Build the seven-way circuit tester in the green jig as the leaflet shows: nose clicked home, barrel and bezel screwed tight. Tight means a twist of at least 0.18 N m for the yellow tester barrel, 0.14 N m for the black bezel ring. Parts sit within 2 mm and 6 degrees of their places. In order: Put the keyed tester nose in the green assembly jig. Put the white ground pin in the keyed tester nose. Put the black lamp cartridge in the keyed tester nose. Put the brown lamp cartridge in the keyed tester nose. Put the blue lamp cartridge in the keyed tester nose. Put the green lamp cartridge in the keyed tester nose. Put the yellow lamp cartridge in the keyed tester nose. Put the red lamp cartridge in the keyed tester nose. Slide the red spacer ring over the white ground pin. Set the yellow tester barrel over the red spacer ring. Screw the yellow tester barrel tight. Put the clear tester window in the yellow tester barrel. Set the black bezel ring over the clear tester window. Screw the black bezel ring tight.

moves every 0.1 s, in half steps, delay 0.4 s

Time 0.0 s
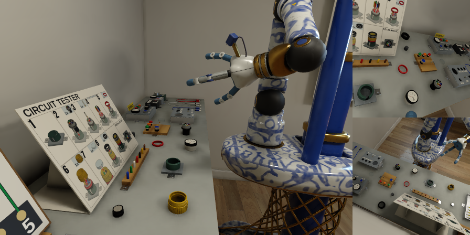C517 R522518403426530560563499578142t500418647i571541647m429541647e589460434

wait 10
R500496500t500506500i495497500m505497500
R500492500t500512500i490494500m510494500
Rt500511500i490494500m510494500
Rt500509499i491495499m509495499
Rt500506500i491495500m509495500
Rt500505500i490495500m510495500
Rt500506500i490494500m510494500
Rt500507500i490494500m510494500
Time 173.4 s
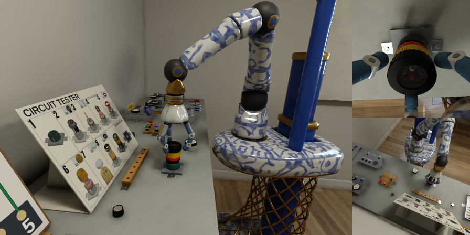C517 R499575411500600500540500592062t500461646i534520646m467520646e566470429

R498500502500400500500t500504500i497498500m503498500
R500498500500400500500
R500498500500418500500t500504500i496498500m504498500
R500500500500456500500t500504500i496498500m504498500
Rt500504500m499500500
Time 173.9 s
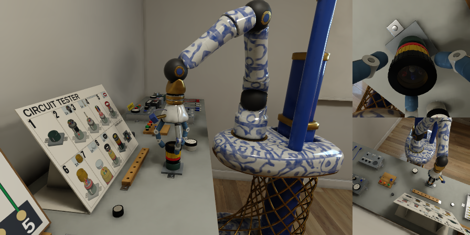C517 R498575411500600500455500590062t500461646i534519646m466520646e562468436

Rt500504500i501500500
Rt500505499i492495498m509495498
R500500500500510500500t500513496i482489494m521488493
R500500500500530500500t500521492i473484487m529484487e506502490
R500500500500546500500i473485487
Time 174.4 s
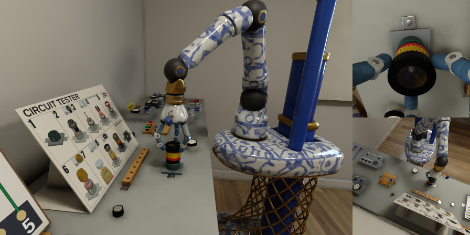C517 R499575411500600500425500566054t500467647i530518646m468518647e561467438

R500500500500552500500
R500498500500554500500
R500498500500554500500
R500500500500554500500i473487487
R500500500500554500500
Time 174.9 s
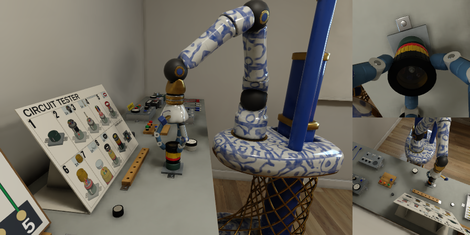C517 R499575411500600500453500588050t500468646i529516646m471517646e562468436

R500498500500554500500
R500498500500554500500
R500500500500548500500i471489488m525483488e510504486
R500500500500534500500
R500500500500498500500i469492487m523481488
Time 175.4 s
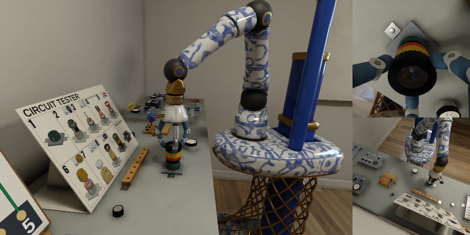C517 R498575411500600500503500600050t500468646i530515646m472518646e564468433

Ri468494487m520478488
hold
hold
hold
Rt500518493i472490488m522484489
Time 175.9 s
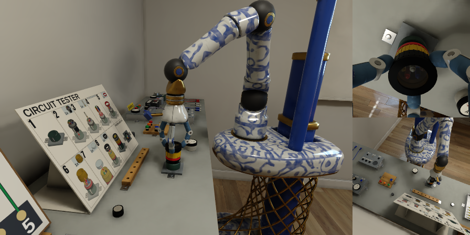C517 R498575411500600500514500599050t500468646i531514646m473519646e565469432

Rt500508498i487496497m510491497
Rt500499500i500500501m500500501
Rt500499500i501501500m499500500
Rt500499500i501501500m499500500
Rt500498499i501501499m498500499
Rt500496500i502502500m497501500
Rt500492500i505505500m493502500
Ri504505500m494501500
Ri502504500
R500498500i500502500
R500486500
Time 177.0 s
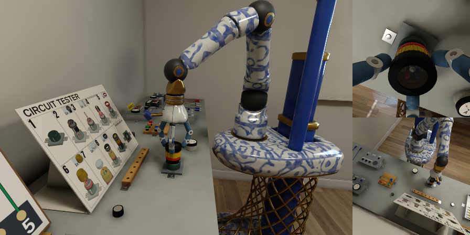C517 R499575411500600500515500599060t500462646i535517646m468521646e565469432

R500470502
R502448508498496504500
R502428514494490510500
R506424530490476522500
R509434550488464536500
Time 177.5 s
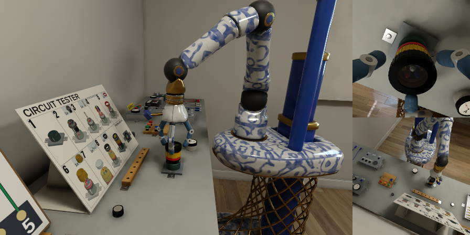C517 R499573411500600500515500599068t500458646i537521646m464521646e566468433

R511446556490460542500
R509454550492462542500
R504464534494470534500
R504474524498480524500
R502484512500490514500
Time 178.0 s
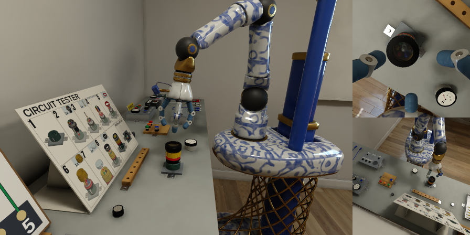C517 R500555419480597490493508599068t500458646i537521646m464521646e577459467

R500494506
hold
hold
hold
hold
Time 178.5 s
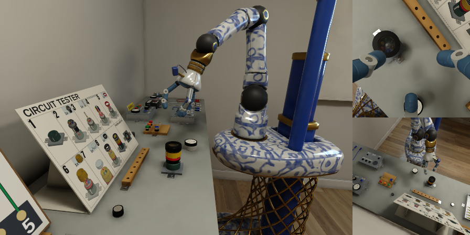C517 R500548426460590480470508595068t500458646i537521646m464521646e582461488

hold
hold
hold
hold
hold
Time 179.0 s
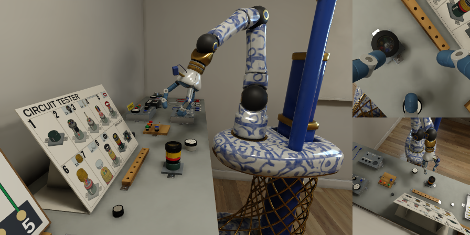C517 R500548426460590481470508595068t500458646i537521646m464521646e582461488

hold
hold
hold
hold
hold
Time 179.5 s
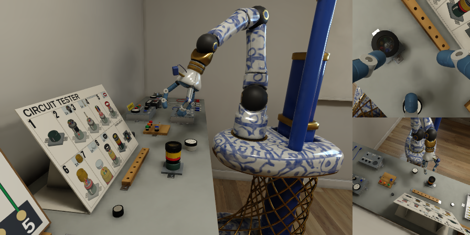C517 R500548426460590481470508595068t500458646i537521646m464521646e582461488

done
